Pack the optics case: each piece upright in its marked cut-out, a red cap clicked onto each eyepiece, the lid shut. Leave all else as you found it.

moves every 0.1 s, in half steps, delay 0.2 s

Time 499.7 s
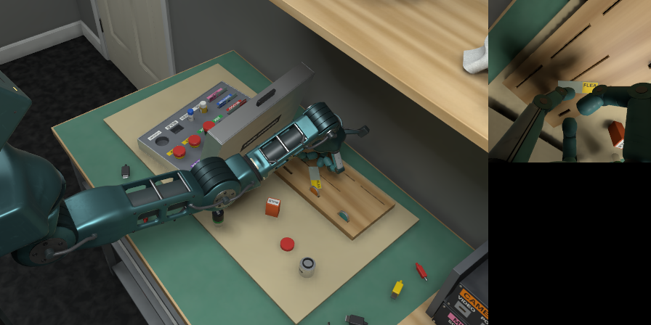C549 R552738466501600504453503412010t500500652i517510613m483510612e488692415

hold
hold
hold
hold
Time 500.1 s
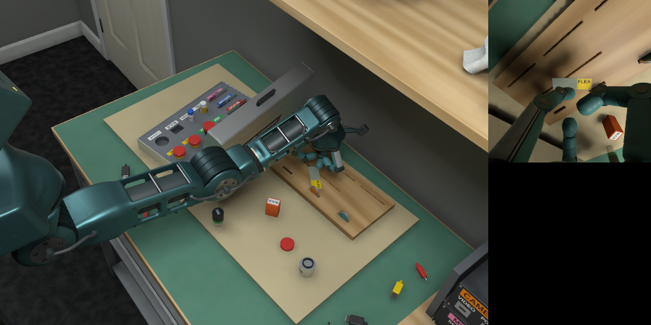C549 R552738465500600499453499412010t500500652i517510613m483510612e488690416

Rt500495502i501501503m499501504
Rt500475508i509505521m491505522
Rt500451508i530517537m470517538
Rt500434501i544525534m456525534
Rt500445494i545526517m455526517
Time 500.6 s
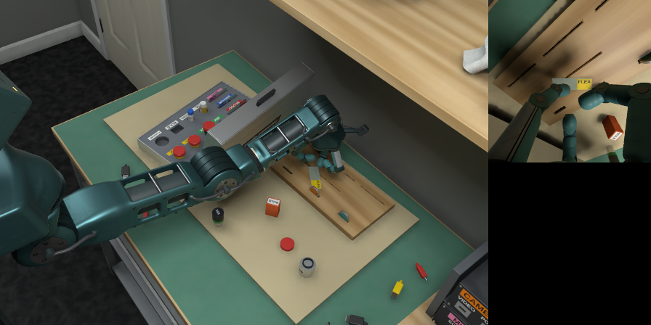C549 R552738465500600499453500412042t500475660i527516636m473516636e488690416

Rt500464492
Rt500484494i513508498m487508498
hold
hold
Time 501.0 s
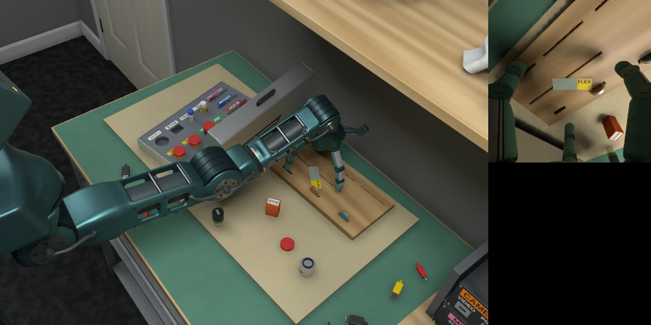C549 R552738465500600499453500412148t500417653i571541653m429541653e488691416

hold
Rt500504500i498499500m502499500
R500502500t500513500i493496500m507496500
R500504500t500513500i489494500m511494500
R500504500t500510500i490494500m510494500
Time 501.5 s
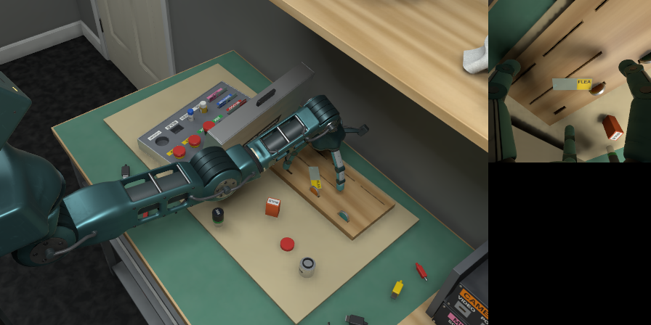C549 R552738465500600499453500412147t500419652i571541652m429541653e488691416

R500504500t500506500i490494500m510494500
Rt500504500i490494500m510494500
R500504500t500504500i490494500m510494500
Rt500505500i490494500m510494500
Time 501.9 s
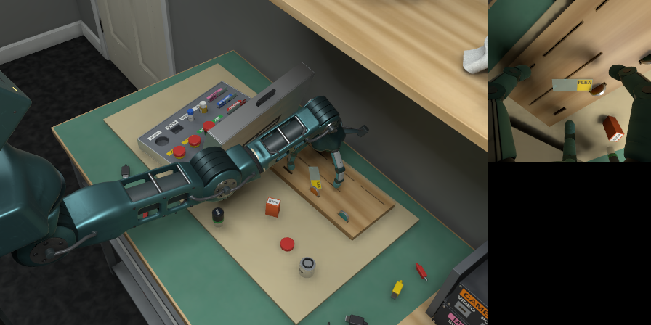C549 R552739465500600499453500412117t500433653i558533653m442533653e488691416

R500504500t500507500i490494500m510494500
Rt500508500i490494500m510494500
R500504500t500509500i490494497m510494497
Rt500509500i490494493m510494493
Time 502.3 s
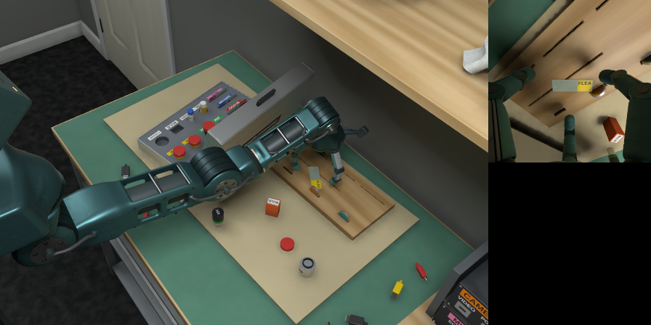C549 R552739465500600499453500412094t500440653i545526652m455526653e488691416

R500504500t500509500i490494488m510494488
Rt500510499i489494487m511494487
R499504499500502500500t500512492i496498493m504498493
R500504500t500512489i497498496m503498496
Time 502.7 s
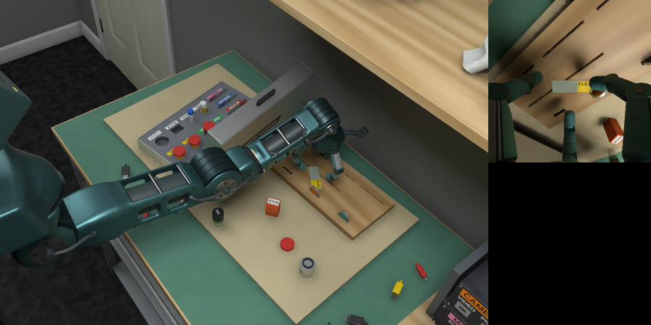C549 R552740465500600499453500412064t500451653i531518643m468518643e488691416

Rt500512486
R499502501t500508496i498499498m502499498
R500502500t500501503i494497497m506497497
R500504500t500497503i499500500m501500500
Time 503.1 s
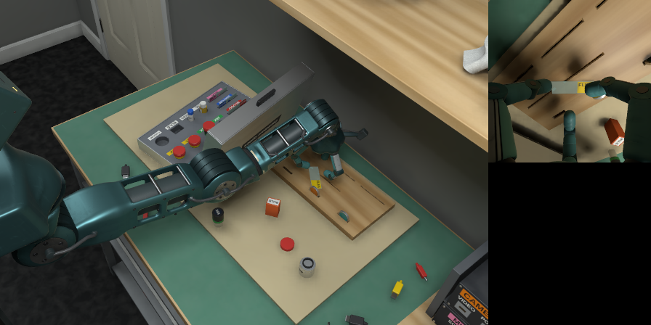C549 R552741465500600499452500412047t500467639i527516637m473516637e487692416

Rt500501495
R500502500t500502495i498499499m502499499
R500504500t500501496i501501500m499501500
Rt500501498
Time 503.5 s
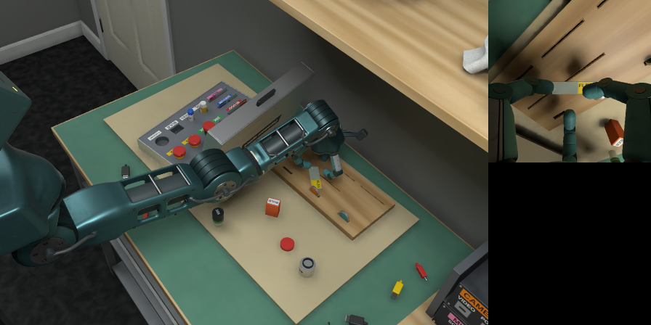C549 R552741465500600499452500412043t500468639i525515636m475515636e487692416

R500504500t500501499i502501501
hold
R500504500
hold
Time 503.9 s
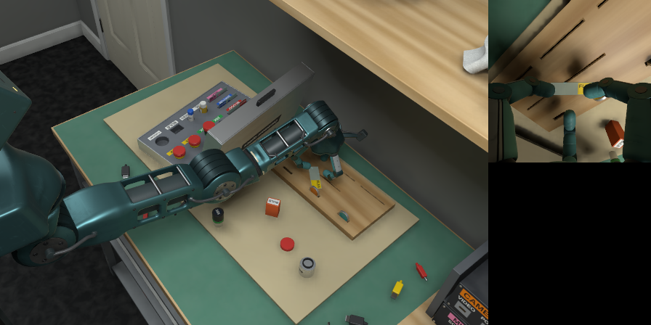C549 R552742466500600499452500412044t500469637i526515636m474515636e487692416

R500504500
hold
R499504499
R499504499
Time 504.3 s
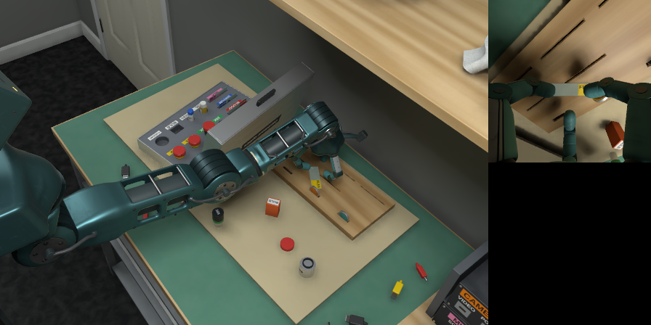C549 R552743466500600499452500412044t500469637i526515636m474515636e487692416

R500504500
R500502500
R499502501
R499504501
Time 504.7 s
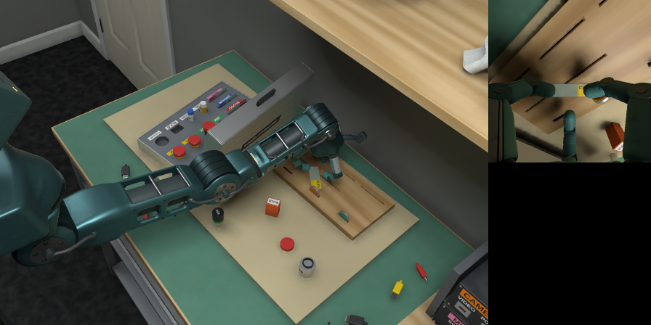C549 R552743465500600499452500412044t500469637i526515636m474515636e487693416

hold
hold
hold
R500508500
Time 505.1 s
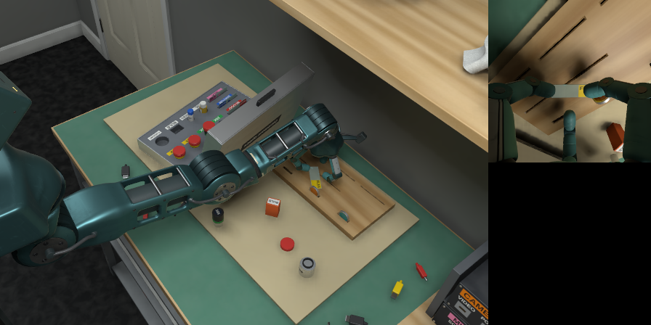C549 R552744466500600499452500412044t500469637i526515636m474515636e487693416

R501516501500498500500
R501522501
R501518501
R500516500
R499514499
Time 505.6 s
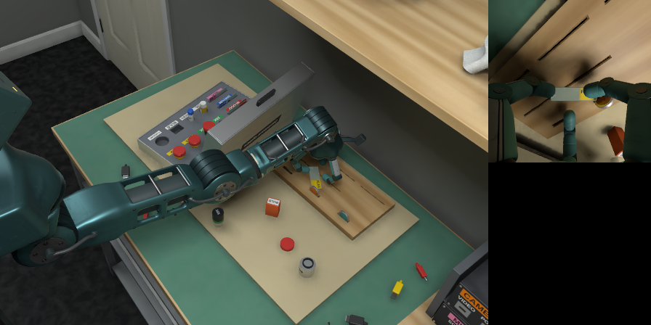C549 R552747466500600499453500412044t500469637i526515636m474515636e487693416

R500510500
R500508500
hold
hold
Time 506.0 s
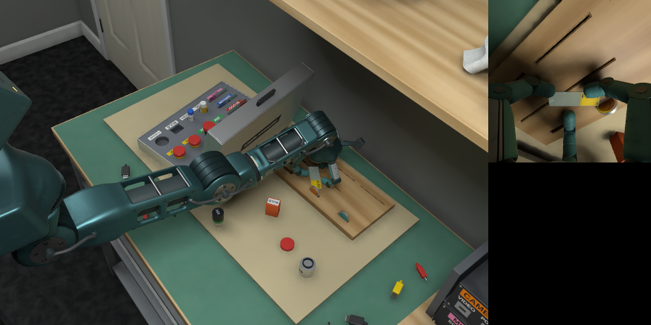C549 R552750466500600499453500412044t500469637i526515636m474515636e487693416

hold
R500502500
R500504500
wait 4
R500504500
Rm500500501
hold
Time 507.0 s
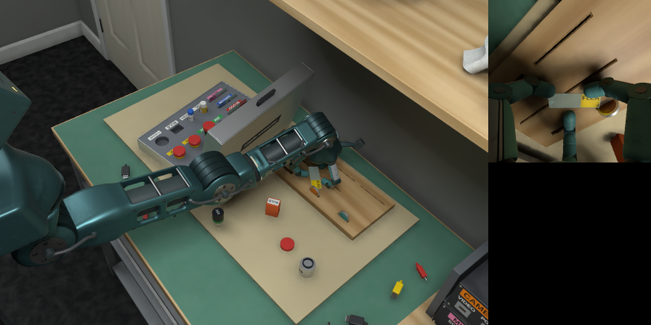C549 R552750466500600500453500412043t500470636i526515636m474515636e487694416

Ri501500500
Rm499500501
hold
hold
R500506500
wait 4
R500508500
hold
Rt500500501m499501502
hold
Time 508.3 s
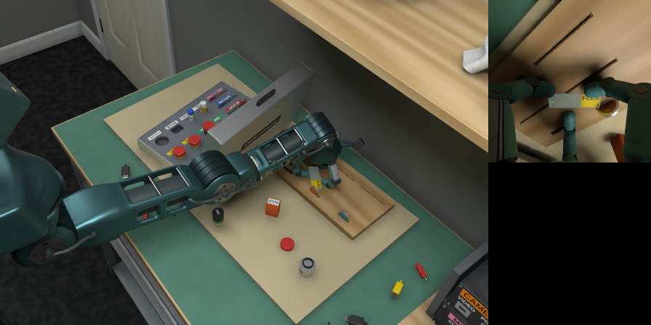C549 R552750466500600500453500412044t500470637i526515636m474515636e487693416

hold
R500510500
R500512500
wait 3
R500508500501500501500
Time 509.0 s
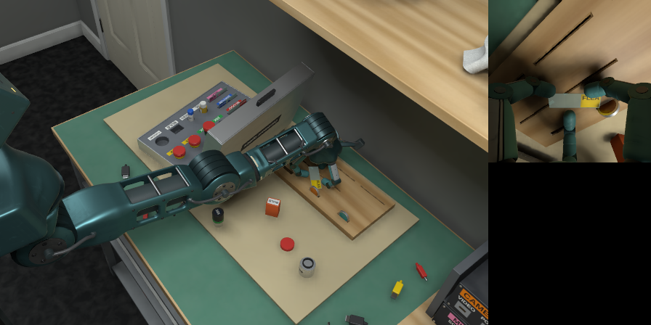C549 R552750466500600500453500412044t500470637i526515636m474515636e487693416

R500506500
hold
Rm498501501
Rt500499500
Rm498501502
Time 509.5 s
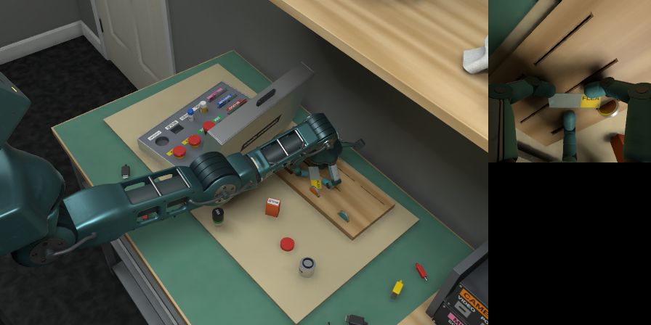C549 R552750466500600501453501412044t500469637i526515636m474515636e487694416

hold
Rm498501502
hold
R500506500501500501500
hold
R500506500501500501500
Ri500500501
hold
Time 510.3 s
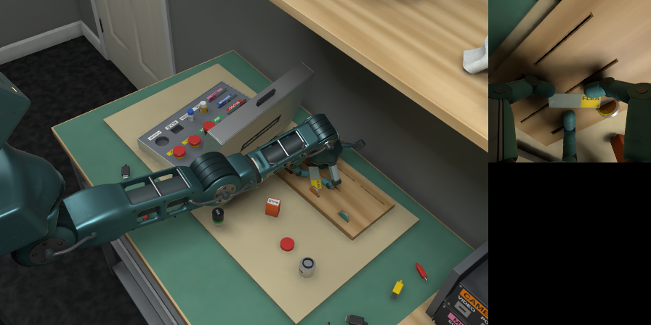C549 R552750466499600502453501412044t500469637i526515636m474515636e487694415

Rt500501500
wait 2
R500506500499500501500t500506500i496497501m505497501
Rt500511500i491495500m509495500
R500508500499500501500t500502499i498499499m503498498
Rt500502498i496497498m505497497
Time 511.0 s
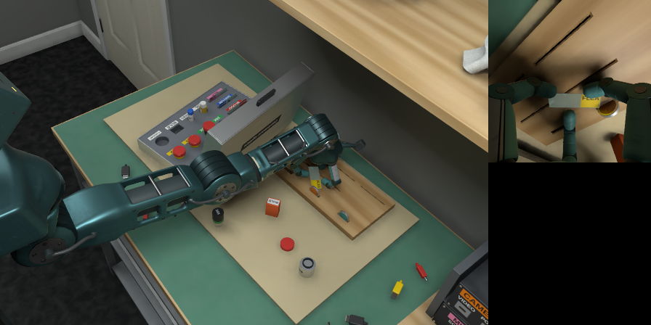C549 R552750466499600501453500412034t500476637i522513636m477513637e488692415

Ri496498497m506497496
R500506500t500502499i497498499m505497498
hold
Rt500502499i497498499
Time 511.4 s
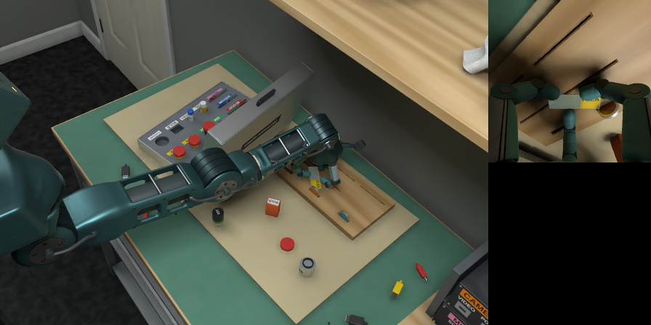C549 R552750466499600501453500412032t500476635i520512635m477513636e488691416

hold
hold
R500504500
R500500500
R500498500
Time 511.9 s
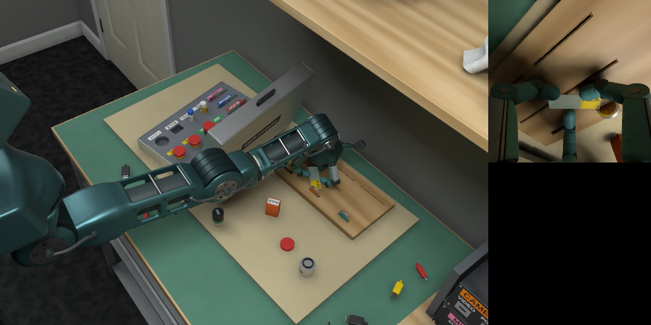C549 R552750466499600501453500412032t500476635i520512635m477513636e488691416

R500496500
R499494501
R499492501
hold
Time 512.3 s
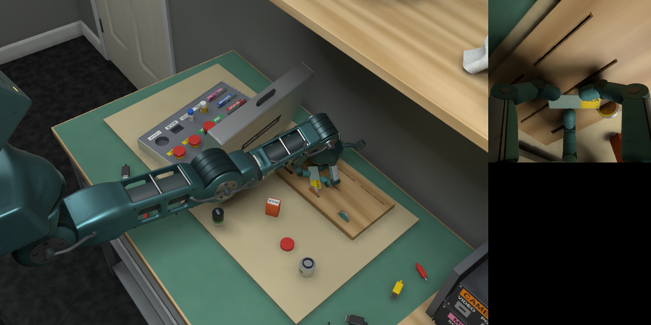C549 R552750466498600501453500412031t500477635i520511635m477513637e488691416

hold
hold
R501494501
R501488504
R501482504
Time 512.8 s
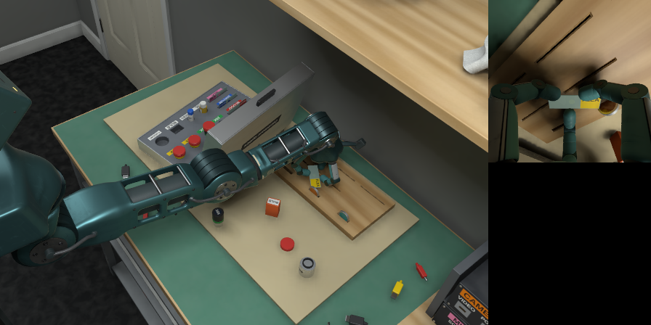C549 R552749466498600501453500412031t500477635i519511635m477513637e488691416

R500480503
R500478503
R500482500
R500490500
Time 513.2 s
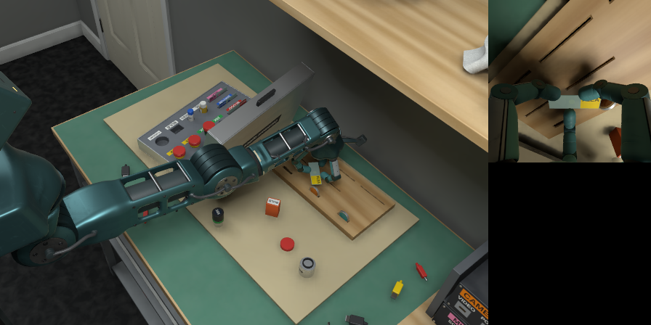C549 R552745467499600501453500412031t500477635i519511635m477513637e488688416

hold
hold
hold
R494484497503496503500
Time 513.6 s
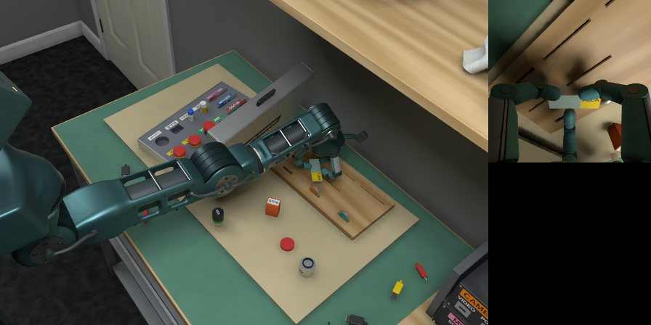C549 R552744467498600501453500412031t500477635i519511635m477513637e488687416

R487464496506492503500
R476440490510488504500
R466422486513482504500
R455402481517478503500
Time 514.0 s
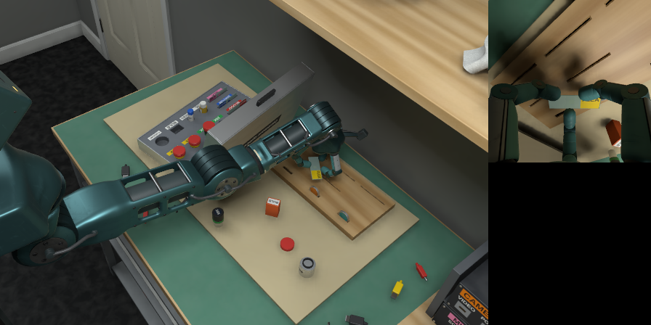C549 R550739466497600504456502410031t500477635i519511635m477513637e488693415

R445390476520476503500
R436384476520474500500
R433384476520474497500
R431388479521474496500
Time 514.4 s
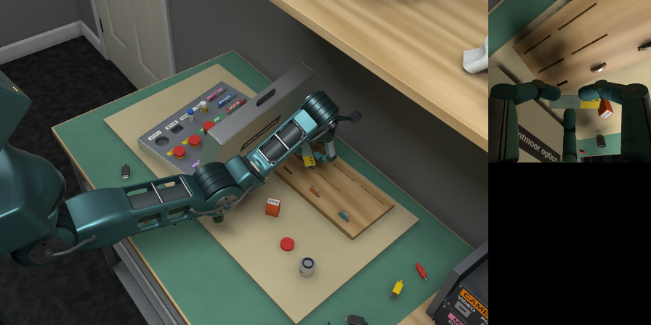C549 R540719463495599516470513405031t500477635i519511635m477513637e489699410

R425390482521474493500
R416398488521474490500
R407406498523474486500
R394424514522474483500
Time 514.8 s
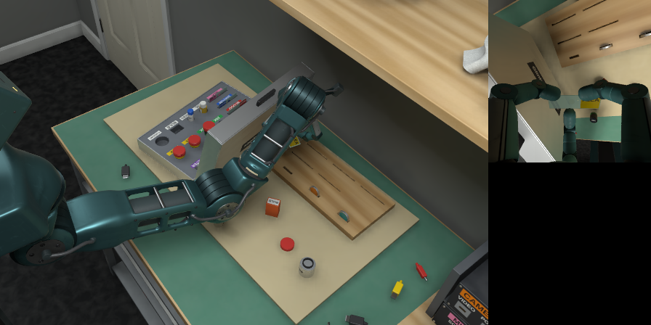C549 R526696459497596529489529405031t500477635i519511635m477513637e490698408

R384444532522472480500
R379470546520472477500
R380492556518474476500
R383518562513476476500
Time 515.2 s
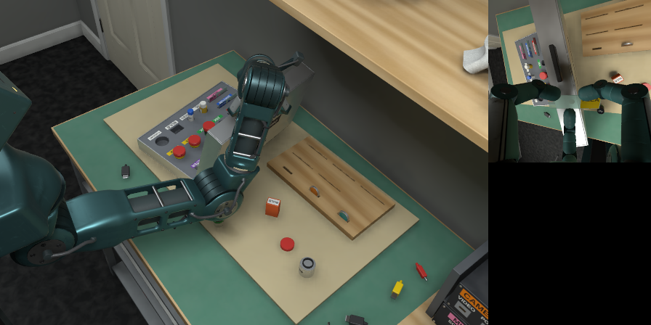C549 R504682463504590544511543411031t500477635i519511635m477513637e486701414

R389540562510476476500
R396560560505476477500
R404572560504474479500
R409578559500476480500
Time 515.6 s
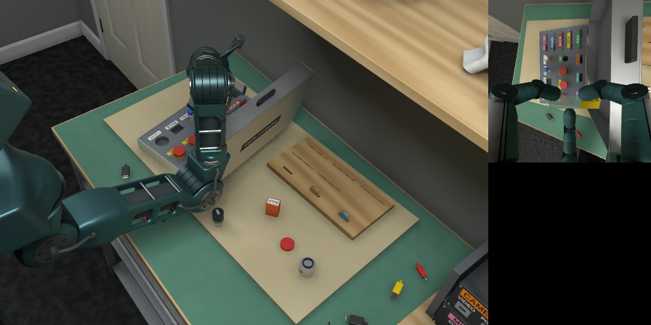C549 R481687475511584553534546418031t500477635i519511635m477513637e471713425

R414580556498476479500
R418576552497478480500
R428570547497480483500
R442556536498484487500
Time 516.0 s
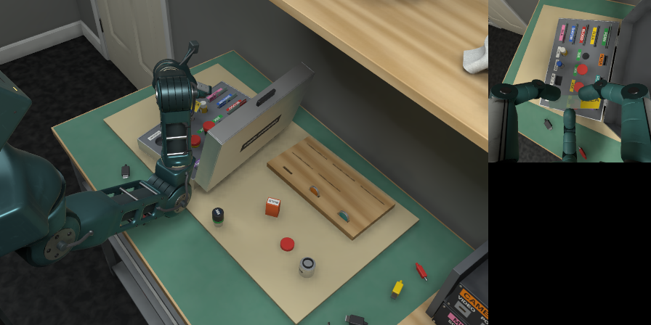C549 R463703487515582555554539426031t500477635i519511635m477513637e453727429

R461542526499488490500
R479522513
hold
hold
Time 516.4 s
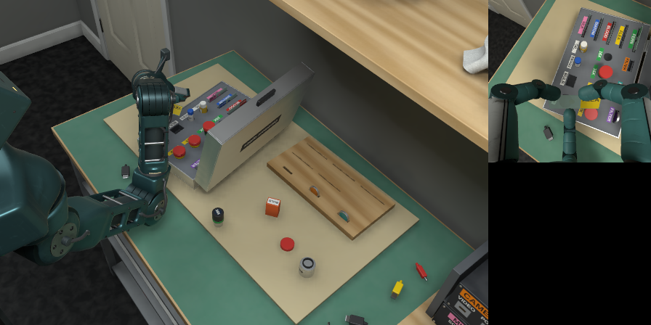C549 R452713494517582555565533431031t500477635i519511635m477513637e443733429

hold
hold
hold
R500494500
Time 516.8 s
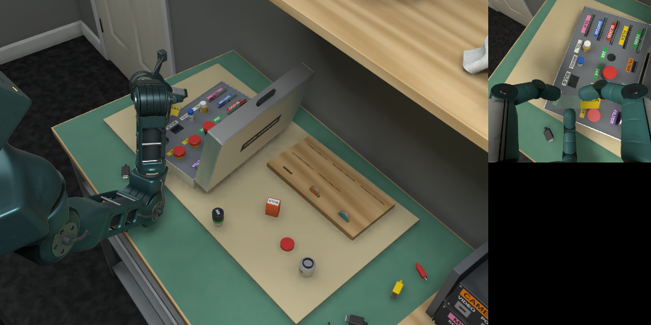C549 R452713494517582555565533431031t500477635i519511635m477513637e443733429

R500486500e500486500
R500476500e499476499
R500466500e497466497
R499458499e500458500
R500448500e501450504
